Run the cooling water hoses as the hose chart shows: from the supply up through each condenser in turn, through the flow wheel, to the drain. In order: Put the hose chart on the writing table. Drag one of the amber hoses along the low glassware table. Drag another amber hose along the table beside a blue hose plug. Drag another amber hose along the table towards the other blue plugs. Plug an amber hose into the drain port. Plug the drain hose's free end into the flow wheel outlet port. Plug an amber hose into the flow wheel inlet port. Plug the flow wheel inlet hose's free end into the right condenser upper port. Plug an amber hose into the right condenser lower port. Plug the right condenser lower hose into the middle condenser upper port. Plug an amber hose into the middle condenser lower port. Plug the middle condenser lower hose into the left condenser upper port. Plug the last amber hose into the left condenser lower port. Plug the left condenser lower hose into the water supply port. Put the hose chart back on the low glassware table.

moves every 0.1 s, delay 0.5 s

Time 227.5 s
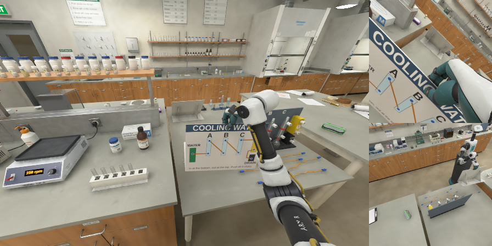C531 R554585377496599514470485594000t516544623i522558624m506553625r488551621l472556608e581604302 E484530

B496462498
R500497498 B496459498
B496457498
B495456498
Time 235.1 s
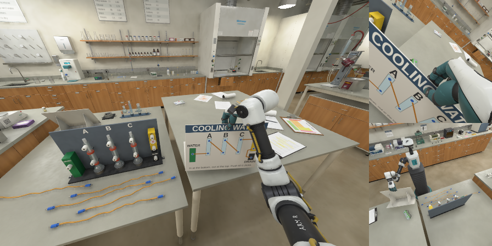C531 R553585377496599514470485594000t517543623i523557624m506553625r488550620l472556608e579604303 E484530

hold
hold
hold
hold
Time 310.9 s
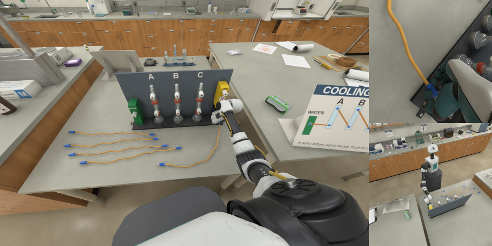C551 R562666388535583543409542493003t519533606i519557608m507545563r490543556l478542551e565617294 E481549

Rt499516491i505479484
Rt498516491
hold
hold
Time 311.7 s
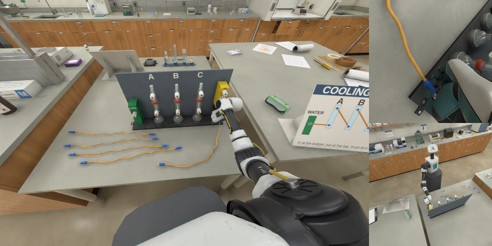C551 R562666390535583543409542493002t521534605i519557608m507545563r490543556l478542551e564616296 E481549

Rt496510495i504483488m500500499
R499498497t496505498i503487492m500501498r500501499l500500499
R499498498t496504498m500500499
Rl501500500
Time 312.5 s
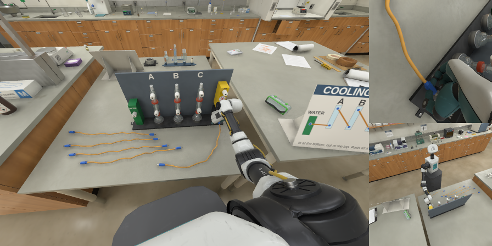C551 R562667388535583544409542493003t518533606i518557609m507545562r490544555l478542550e565617293 E481549

hold
hold
hold
hold
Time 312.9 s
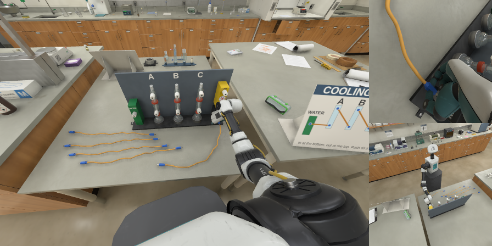C551 R562667388535583544409542493003t517533606i518557609m507545562r490543556l477542551e565617293 E481549

hold
hold
hold
hold
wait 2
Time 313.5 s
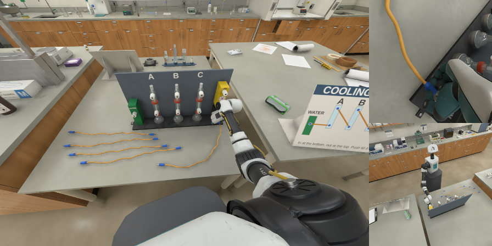C551 R562667388535583544409542493003t517533606i518557609m507545563r490543556l477542551e565617293 E481549

hold
R499497498499500498500
R499497498497501496500
R499497499496502495500
R499497498495502495500
R499497498495502495500
R498497498496501496500
hold
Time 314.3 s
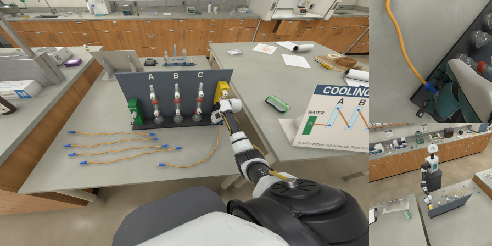C551 R562666388537583542411544493003t517533606i518557609m507545563r490543556l477542551e563617294 E481549

hold
hold
hold
hold
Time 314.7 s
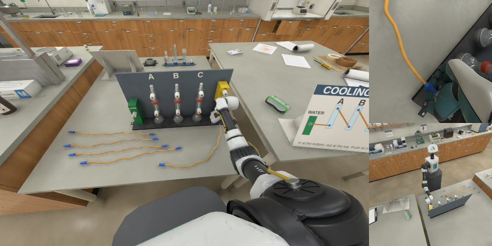C551 R562666388544583536413549492003t517533606i518557609m507545563r490543556l477542551e559616297 E481549

hold
hold
Rt499504498i503486490l501500500
hold
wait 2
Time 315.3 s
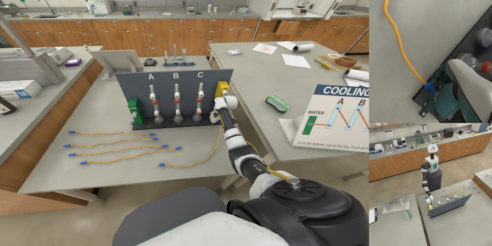C551 R562666387544582535414550492003t517533606i518557609m507545563r490543556l477542551e558616297 E481549

hold
hold
R500498499
hold
hold
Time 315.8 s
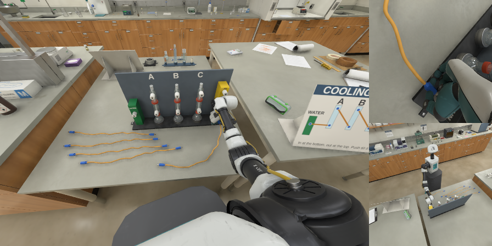C551 R562666387544582535414550492003t517533607i519557609m507545563r490543556l478542551e558616297 E481549

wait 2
R499498500501502500500
R499498501502504500500
R499499501
R499498501
R499498502
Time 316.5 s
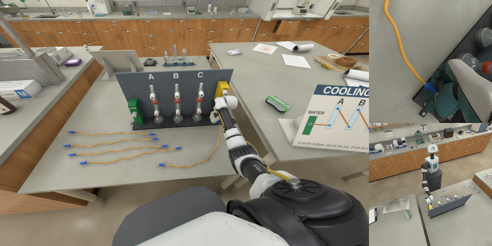C551 R562666388544582535414550492003t517533607i519557609m507545563r490543556l478542551e558616297 E481549

R499497504
R500497505
R500496506t499506497i502486489
R500494507t499508496i503484488
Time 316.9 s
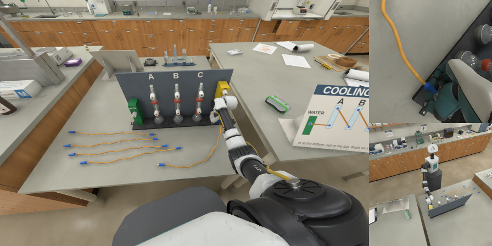C551 R562666388545582535413550496003t517533607i519557609m507545563r490543556l478542551e558616297 E481549

R500494507t499511495i503483487
R501495505t500513494i503481485
Rt500515492i504480483
R501494505t500517491i505478481
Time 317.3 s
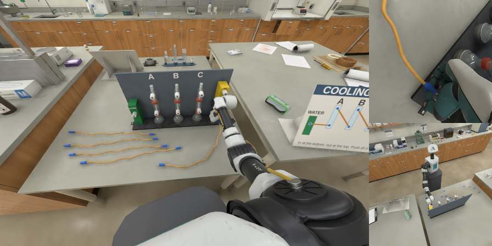C551 R562666390545582534413550495003t518532607i520557608m507545563r490543556l478542551e557614300 E481549

hold
Ri504479482
Rt500516492
R501493505
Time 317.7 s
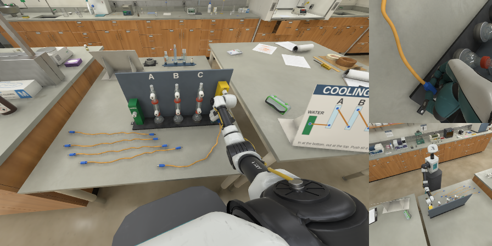C551 R562666391545582534413550495003t518533607i519557608m507545563r490543556l478542551e556614301 E481549

R501493507
R501492510
R500491513
R500492513t502518489i504480486
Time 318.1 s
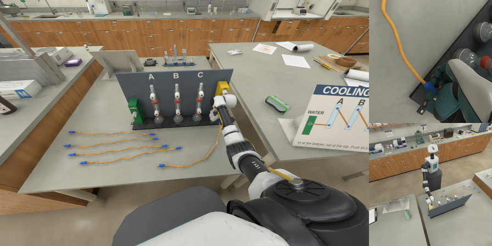C551 R562666391545582534413550495003t518533606i519557608m507545563r490543556l478542551e556613301 E481549

R501493511
R499499500499500500500
hold
hold
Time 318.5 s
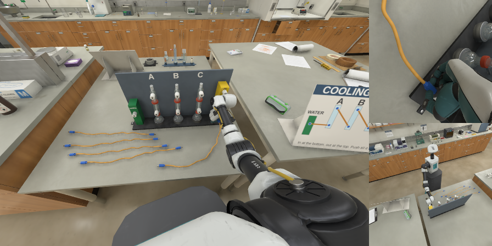C551 R562666392545582534413550495003t519534606i519557608m507545563r490543556l478542551e555612303 E481549

R499498501
hold
Rt500513492i503484489
Rt500505498i501494497
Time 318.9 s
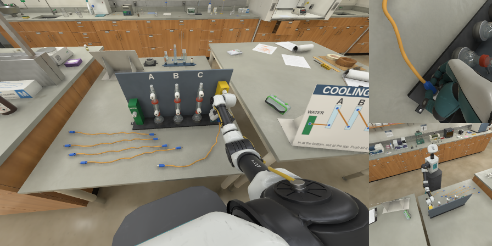C551 R562666393545582535414550495002t519534605i518557609m507545563r490543556l478542551e555612303 E481549

Rt500499500i500501500
Rt500496502i499503500
Rt500494501i499505499
Rt498491500i498511499m500499505r500498504l500498503
Rt498491499i499509499m500498507r500499504
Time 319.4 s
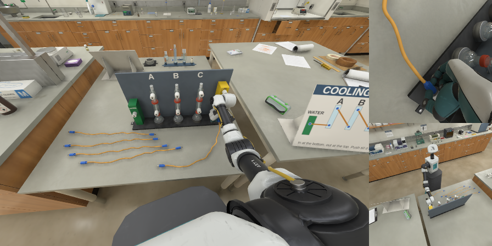C551 R562666393545582534413550494002t519534605i519557609m507545563r490543556l478542551e555612303 E481549

Rt498498500i499505500m500499508r500498507l501498506
R500498499m499500506r500500504l500499505
R498493495i500499500m499500505r500500504l501499504
R494487489r500500502l500500504
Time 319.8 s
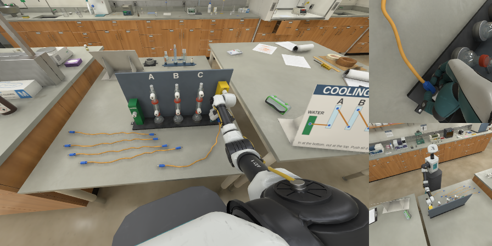C551 R561666393545582535413550495014t519526606i517566608m507544565r490542558l478541552e555612302 E481549

R491480482t500501500m500500502r500500502
R489476477l500500502
R492480471r500499501
R496488468r500499501
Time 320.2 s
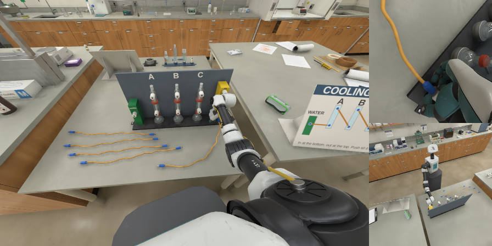C551 R561665392545582535413550495016t517525607i517568608m506544572r490541563l478539557e555613302 E481549

R499494472
R500497479
R500499488
hold
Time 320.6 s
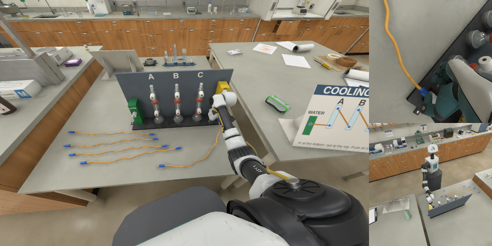C551 R558657383545582535413550495015t517526607i517568608m506544574r490541565l479539560e559618294 E481549

hold
hold
B497503502
B490511510
